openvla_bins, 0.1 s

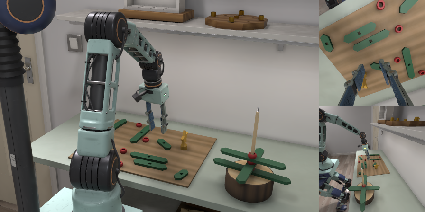R -6 78 1419, 9 85 51, -84 -21 49, 44. Base. Camera 746, 2 -93 -38

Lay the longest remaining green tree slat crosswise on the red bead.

113 125 139 125 127 131 81 128 128 128
